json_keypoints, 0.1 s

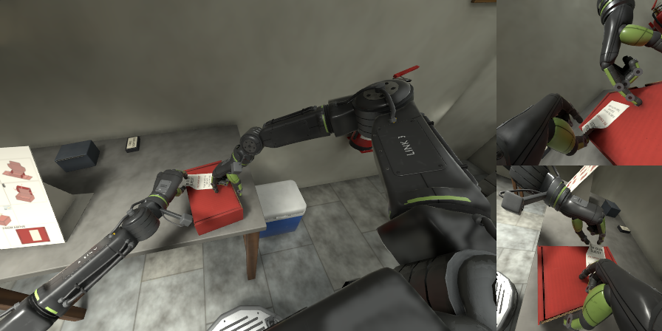R 484 -111 93, -22 0 -98, 61 78 -13, 49, tips 15 2 124, 15 89 126, 6 43 75, -10 40 66, -21 39 59. L 571 20 104, 57 -27 -78, -66 42 -63, 12, tips 13 -27 125, 15 -65 126, 6 -43 74, -10 -40 66, -21 -39 60. Base. Camera 94 -31 623, 65 -26 -72, -38 -93 0
{"right": {"points": [509.7, -111.4, 210.3, 462.8, -137.7, 97.6, 505.0, -84.0, 88.6], "thumb": [14.8, 2.5, 124.3], "index": [14.9, 89.4, 126.2], "middle": [6.3, 43.5, 74.6], "ring": [-9.9, 40.1, 66.0], "little": [-20.9, 38.8, 59.2]}, "left": {"points": [502.4, 52.3, 197.0, 560.2, 26.3, 93.9, 581.2, 12.9, 114.0], "thumb": [13.3, -27.0, 124.9], "index": [15.4, -64.5, 125.8], "middle": [6.5, -43.4, 73.9], "ring": [-9.8, -39.9, 65.6], "little": [-21.3, -38.8, 59.7]}, "base": [0.0, 0.0, 0.000]}

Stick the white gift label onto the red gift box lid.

{"right": {"points": [511.2, -109.7, 197.6, 458.5, -142.5, 87.8, 505.7, -82.3, 74.6], "index": [14.0, 106.9, 122.2], "middle": [6.3, 43.5, 74.7], "ring": [-9.8, 40.2, 66.1], "little": [-21.5, 38.9, 58.9]}, "left": {"points": [506.3, 45.0, 200.2, 559.5, 18.7, 94.8, 579.7, 6.4, 112.2], "thumb": [15.7, -30.7, 124.3], "index": [15.3, -65.2, 126.0], "middle": [6.4, -43.6, 74.3], "ring": [-9.8, -40.0, 65.9], "little": [-21.1, -38.9, 60.0]}}
